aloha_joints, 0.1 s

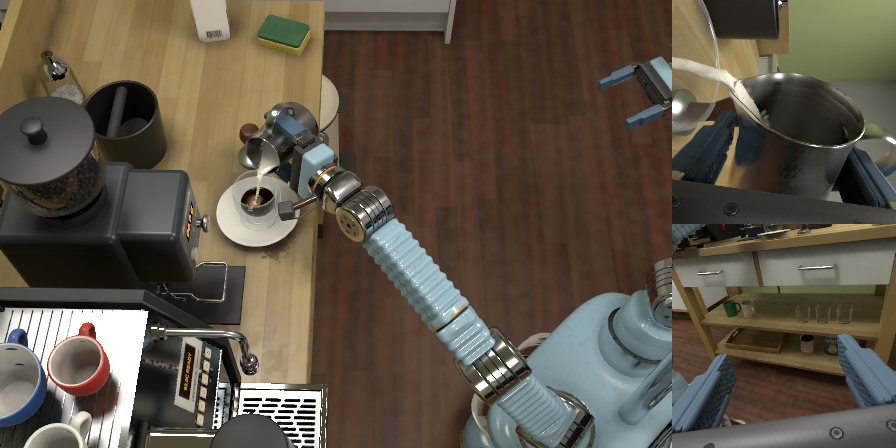R joints -33 -18 -55 98 46 88 83, 380 -314 852, 37 91 -19, 93 -37 5, 94. L joints 8 14 19 60 147 -21 84, 691 326 1030, 100 1 -3, 3 -22 97, 86. Torso joints 161. Camera 1 809 2121, 38 -35 -86, -69 -73 -2
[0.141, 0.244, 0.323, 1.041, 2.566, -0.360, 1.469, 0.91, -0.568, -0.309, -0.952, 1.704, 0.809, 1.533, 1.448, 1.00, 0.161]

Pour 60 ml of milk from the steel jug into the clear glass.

[0.155, 0.240, 0.330, 1.051, 2.574, -0.334, 1.505, 0.64, -0.568, -0.310, -0.952, 1.705, 0.809, 1.533, 1.447, 1.00, 0.161]
